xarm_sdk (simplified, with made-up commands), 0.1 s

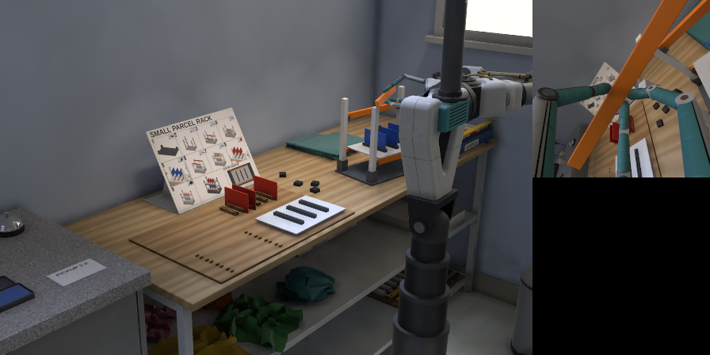R 431 -486 345, 93 25 -25, -24 -6 -97, 20, tips 0 -22 199, 9 10 197, -9 10 197. Base. Camera -753 1615 945, 60 -72 -36, -77 -64 0
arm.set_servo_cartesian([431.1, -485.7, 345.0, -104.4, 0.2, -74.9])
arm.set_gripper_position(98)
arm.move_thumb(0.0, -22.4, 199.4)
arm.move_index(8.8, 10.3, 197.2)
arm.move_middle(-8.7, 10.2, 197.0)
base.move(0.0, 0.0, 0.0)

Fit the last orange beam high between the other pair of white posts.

arm.set_servo_cartesian([422.0, -531.1, 349.5, -99.3, 0.4, -85.8])
arm.set_gripper_position(25)
arm.move_thumb(0.0, -14.4, 197.4)
arm.move_index(9.1, 5.3, 196.4)
arm.move_middle(-8.8, 4.8, 196.1)
